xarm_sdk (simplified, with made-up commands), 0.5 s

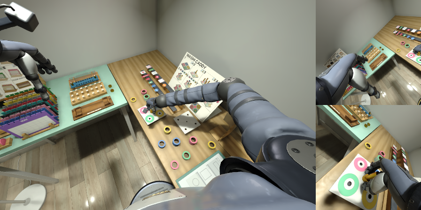R 594 -154 37, -1 -1 -100, 97 25 -1, 27, tips 15 26 124, 24 68 125, 6 68 125, -10 40 66, -21 39 60. L 474 172 496, 0 0 -100, -100 0 0, 96, tips 15 12 123, 21 -106 124, 4 -106 125, -13 -107 122, -28 -104 102. Base. Head -20 52. Camera 121 -26 728, 58 -21 -79, -34 -94 0
right.set_servo_cartesian([594.3, -154.4, 37.4, -179.4, 0.7, 104.8])
right.set_gripper_position(243)
right.move_thumb(14.9, 25.6, 124.5)
right.move_index(23.8, 68.1, 125.5)
right.move_middle(5.8, 68.1, 125.0)
right.move_ring(-9.9, 40.3, 65.9)
right.move_little(-20.9, 39.4, 59.5)
left.set_servo_cartesian([474.0, 172.5, 496.0, 180.0, 0.0, -90.0])
left.set_gripper_position(850)
left.move_thumb(15.1, 12.0, 123.1)
left.move_index(21.1, -105.7, 124.2)
left.move_middle(4.0, -106.2, 125.3)
left.move_ring(-12.5, -106.9, 121.5)
left.move_little(-28.1, -104.4, 102.2)
base.move(0.0, 0.0, 0.0)
head.move(-20.0, 52.1)

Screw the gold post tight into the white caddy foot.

right.set_servo_cartesian([596.6, -154.3, 39.1, -180.0, -0.2, 126.3])
right.set_gripper_position(239)
right.move_thumb(15.1, 26.1, 124.4)
right.move_index(23.8, 67.4, 125.5)
right.move_middle(6.9, 68.6, 125.0)
right.move_ring(-10.0, 40.2, 65.5)
right.move_little(-20.7, 39.5, 59.6)
left.set_servo_cartesian([474.2, 172.9, 495.6, 180.0, 0.0, -90.0])
base.move(0.0, -0.1, 0.0)
head.move(-19.9, 52.0)
